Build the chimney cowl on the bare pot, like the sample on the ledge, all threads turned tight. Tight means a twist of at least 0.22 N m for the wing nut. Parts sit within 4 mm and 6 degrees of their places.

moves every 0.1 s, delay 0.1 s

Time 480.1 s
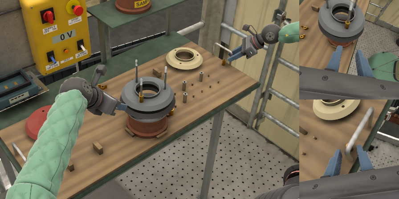C541 R597742610428568514519500598034e746666551 L482693470548568556576500435031e456651313

hold
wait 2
R502496499
R503495499
R501497499
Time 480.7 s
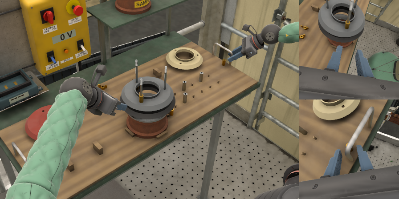C541 R597742610428568514519500598034e746666551 L482693471548568556576500435031e456651313

R498500499
hold
hold
hold
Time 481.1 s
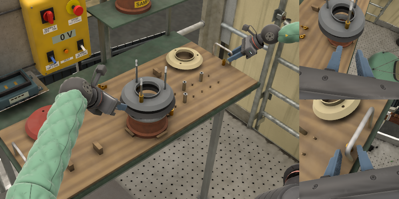C541 R597742610428568514519500598034e746666551 L482693471548568556576500435031e456651313

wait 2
R502497499
R503496499
R501498500
R498500500
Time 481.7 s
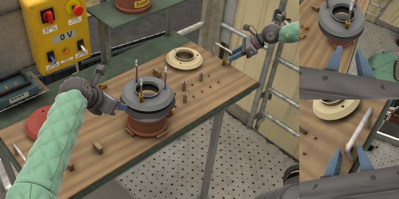C541 R597742610428568514519500598034e746666550 L482693471548568556576500435031e456651313

hold
R499499499
hold
hold
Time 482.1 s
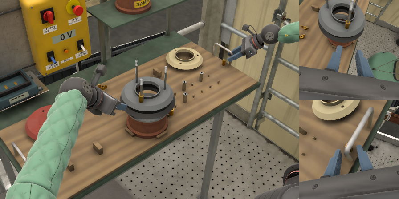C541 R597742610428568514519500598034e746666551 L482693471548568556576500435031e456651313

R502496498
R503495497
R501497498e494495503
R499500499e491496505
R498500500
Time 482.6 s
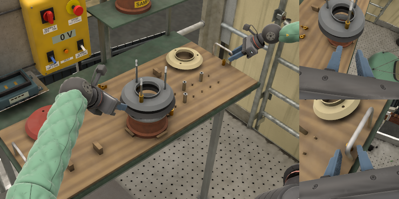C541 R597742610428568514519500598034e746665550 L482693470548568556576500435031e456651313

R499499499
hold
hold
R502497499
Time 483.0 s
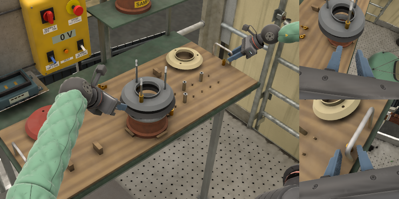C541 R597742610428568514519500598034e745665551 L482693471548568556576500435031e456651313

R503496499
R501498499
R499501499
R498501499
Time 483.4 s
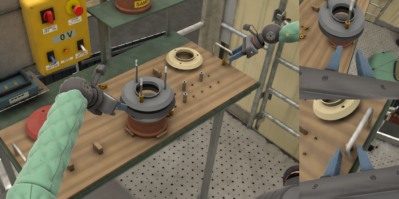C541 R597741610428568514519500598034e746665550 L482693470548568556576500435031e456651313

hold
hold
hold
hold
R502497499
